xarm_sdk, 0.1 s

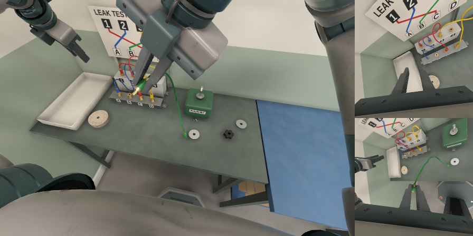R 331 131 1213, 14 52 -84, -23 -81 -54, 14. L 529 474 1121, 45 24 -86, -22 -91 -36, 34. Camera 125 17 1401, 57 12 -82, 20 -98 0
right.set_servo_cartesian([330.7, 131.2, 1213.2, -147.5, 0.1, -15.8])
right.set_gripper_position(94)
left.set_servo_cartesian([529.4, 473.6, 1120.8, -157.4, -20.7, -21.8])
left.set_gripper_position(223)

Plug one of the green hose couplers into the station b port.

right.set_servo_cartesian([353.8, 210.1, 1201.6, -143.1, -10.4, -7.2])
right.set_gripper_position(0)
left.set_servo_cartesian([529.6, 473.6, 1120.6, -157.4, -20.8, -21.8])
